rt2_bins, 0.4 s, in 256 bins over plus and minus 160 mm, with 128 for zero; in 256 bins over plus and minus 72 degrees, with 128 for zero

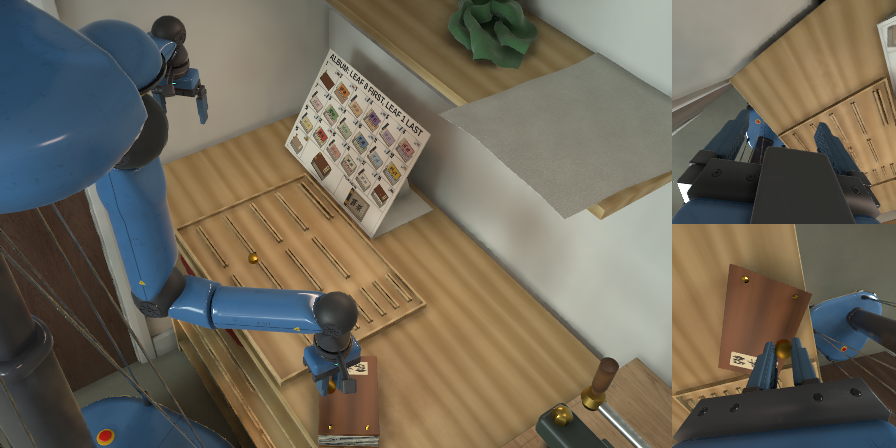R 157 -501 903, -1 5 -100, -82 57 3, 23. L 596 125 1026, 0 0 -100, 26 -96 0, 94. Base. Camera -533 -852 2136, 63 31 -72, 45 -89 1

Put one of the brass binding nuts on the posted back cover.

0 93 109 113 125 126 108 255 128 128 128 128 128 128 0 128 128 128
